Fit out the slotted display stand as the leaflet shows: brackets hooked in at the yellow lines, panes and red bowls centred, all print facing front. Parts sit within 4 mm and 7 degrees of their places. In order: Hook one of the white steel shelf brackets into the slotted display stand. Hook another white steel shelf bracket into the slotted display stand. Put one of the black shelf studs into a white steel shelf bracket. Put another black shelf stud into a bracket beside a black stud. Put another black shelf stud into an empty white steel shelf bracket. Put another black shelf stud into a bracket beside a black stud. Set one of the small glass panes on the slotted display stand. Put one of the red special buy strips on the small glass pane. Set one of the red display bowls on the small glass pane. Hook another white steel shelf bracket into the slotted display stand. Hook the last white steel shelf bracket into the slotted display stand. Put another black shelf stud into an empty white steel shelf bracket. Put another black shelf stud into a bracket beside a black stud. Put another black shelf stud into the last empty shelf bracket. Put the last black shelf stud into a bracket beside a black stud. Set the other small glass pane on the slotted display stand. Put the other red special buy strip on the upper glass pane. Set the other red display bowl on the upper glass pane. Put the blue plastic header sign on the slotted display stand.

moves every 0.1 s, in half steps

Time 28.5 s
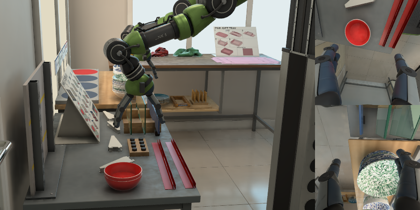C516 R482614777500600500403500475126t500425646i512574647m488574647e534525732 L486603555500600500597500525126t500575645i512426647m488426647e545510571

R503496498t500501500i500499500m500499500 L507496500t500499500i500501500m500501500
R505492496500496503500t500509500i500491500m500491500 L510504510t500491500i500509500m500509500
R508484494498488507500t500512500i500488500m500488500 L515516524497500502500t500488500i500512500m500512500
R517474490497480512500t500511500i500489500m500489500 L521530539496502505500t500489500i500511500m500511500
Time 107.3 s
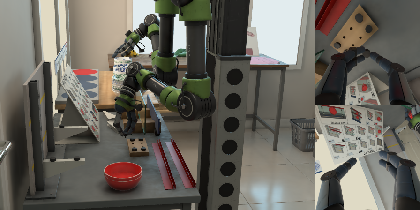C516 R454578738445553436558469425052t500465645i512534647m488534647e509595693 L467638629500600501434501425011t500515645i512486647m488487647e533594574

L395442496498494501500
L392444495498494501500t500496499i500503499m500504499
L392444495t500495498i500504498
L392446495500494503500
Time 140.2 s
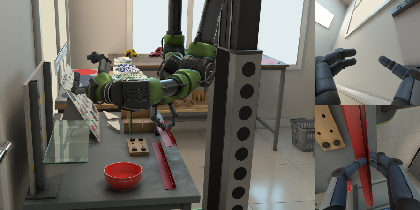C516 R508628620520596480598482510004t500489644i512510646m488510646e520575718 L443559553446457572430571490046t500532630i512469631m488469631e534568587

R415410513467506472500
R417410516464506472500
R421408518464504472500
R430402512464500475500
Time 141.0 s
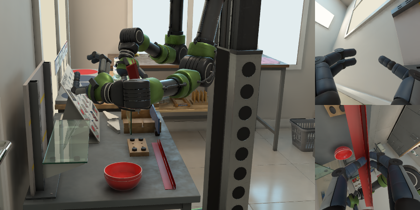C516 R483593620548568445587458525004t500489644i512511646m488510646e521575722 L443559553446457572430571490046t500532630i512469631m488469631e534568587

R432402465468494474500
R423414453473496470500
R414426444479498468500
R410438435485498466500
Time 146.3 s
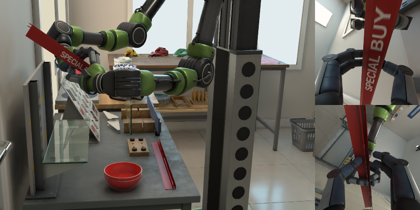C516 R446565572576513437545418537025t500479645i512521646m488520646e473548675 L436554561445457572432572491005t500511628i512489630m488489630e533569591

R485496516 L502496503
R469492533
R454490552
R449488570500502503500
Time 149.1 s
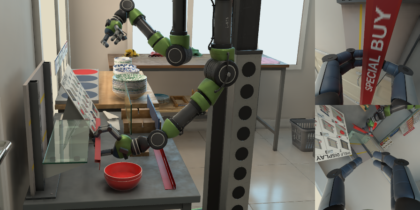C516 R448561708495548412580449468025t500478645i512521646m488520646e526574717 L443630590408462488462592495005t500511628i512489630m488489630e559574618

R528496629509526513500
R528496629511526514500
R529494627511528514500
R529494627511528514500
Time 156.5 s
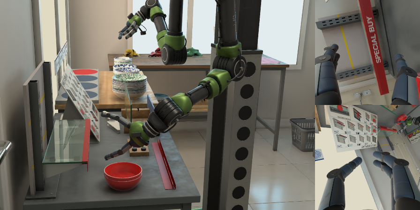C516 R458559757455554428569470434025t500478645i512521646m488520646e520575721 L458626582404518522511594468126t500576645i512426647m488426646e569572631

L516492468480512460500
L515494467480512460500
L515496467480512460500
L515496467480512460500
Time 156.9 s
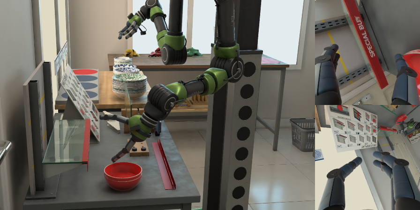C516 R458559757455554428569470434025t500478645i512521646m488520646e520575721 L461626576414544525530584456126t500575645i512426647m488426646e566573628

L516498468480510460500
L515500469480510460500
L515502469480510460500
L513504471482510459500
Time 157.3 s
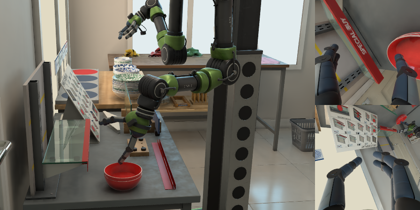C516 R458559757455554428569470434025t500478645i512521646m488520646e520575721 L464627571429566524546569444126t500575645i512426647m488426646e562574623

L513504471482510459500
L514506472482510459500
L516508471480510460500
L516508471480510460500
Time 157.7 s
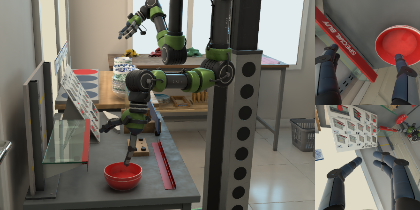C516 R458559757455554428569470434025t500478645i512521646m488520646e520575721 L466629565449584519557549434126t500575645i512426647m488426646e555575618

L516508471482510459500
L515508474482510459500
L515508474482510459500
L515510474480510460500
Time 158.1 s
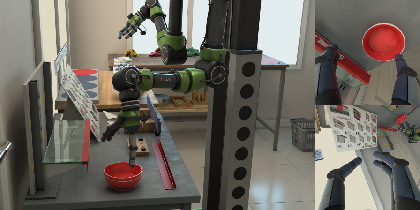C516 R458559757455554428569470434025t500478645i512521646m488520646e520575721 L470631560473596511562526426126t500575645i512426647m488426646e548575613

L517512475480508460500
L515518477482508461500
L513524481485508466500
L511530484488506474500
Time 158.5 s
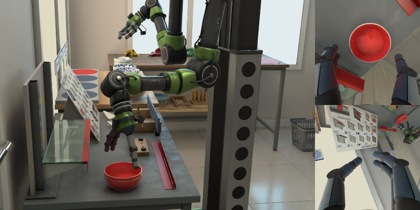C516 R458559757455554428569470434025t500478645i512521646m488520646e520575721 L472634556495600502562504421126t500575645i512426647m488426646e541574609

L510536493
L506532495497502492500
L504522499
hold
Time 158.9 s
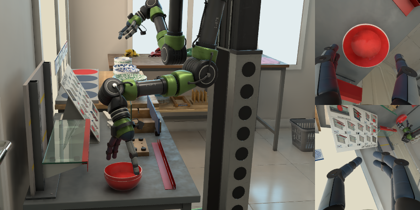C516 R458559757455554428569470434025t500478645i512521646m488520646e520575721 L473640555501600500561499421126t500575645i512426647m488426646e538573608

hold
hold
L500512503500498503500
L499524506
L499530506
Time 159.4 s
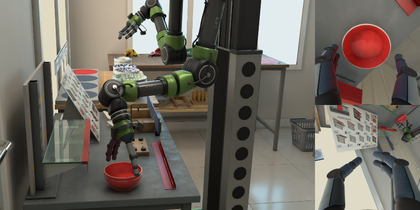C516 R458559757455554428569470434025t500478645i512521646m488520646e520575721 L473641556500600500561500421126t500575645i512426647m488426646e538573608

L501526504
hold
L503506500
hold
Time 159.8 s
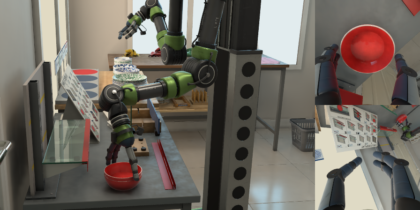C516 R458559757455554428569470434025t500478645i512521646m488520646e520575721 L473645556500600500562500421126t500575645i512426647m488426646e538573608

Lt500495500i500504500m500505500
Lt500490500i500509500m500509500
Lt500494502i500504501m500504501
Lt500501500i500499499m500499500
Lt500492503i500505502m500507502
Lt500483503i500512503m500514503
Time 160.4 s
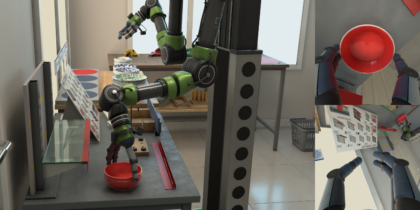C516 R458559757455554428569470434025t500478645i512521646m488520646e520575721 L473645556500600500561500421121t500569646i512431647m488432647e538573608

Lt500476504i500517504m500518504
hold
Li500517503m500518503
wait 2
L500488500
L500472500
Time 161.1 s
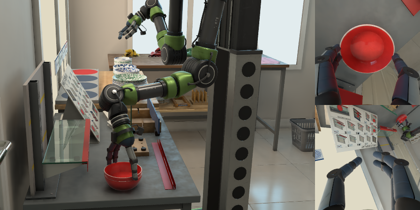C516 R458559757455554428569470434025t500478645i512521646m488520646e520575721 L473644556500600500561500421119t500568646i512432647m488432647e538573608

L500448500
L500430503500502500500
L489416513500504500500
L475410523500508500500
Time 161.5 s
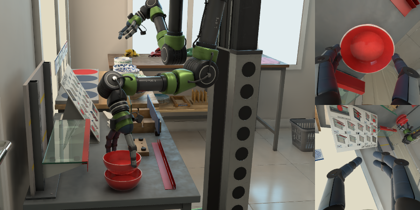C516 R458559757455554428569470434025t500478645i512521646m488520646e520575721 L472632557500600500560500420119t500568646i512432647m488432647e539573609

L457406536498514501500
L444406549500518503500
L432412555500520503500
L423422557501520502500
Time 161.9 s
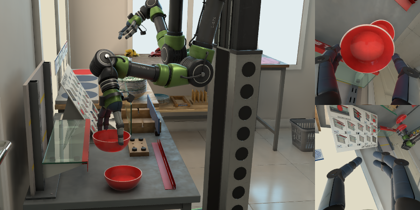C516 R458559757455554428569470434025t500478645i512521646m488520646e520575721 L461616565498600499551500414119t500568646i512432647m488432647e535573609

L411442558500520500500
L400460556500518500500
L393478557502518499500
L391488558502518499500
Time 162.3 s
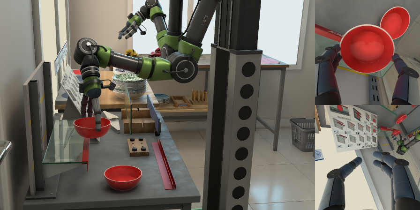C516 R458559757455554428569470434025t500478645i512521646m488520646e520575721 L446610574499600499542499409119t500568646i512432647m488432647e522569609

L391496558502518499500
L397502556500516500500
L416510547501514502500
L439518535501510502500
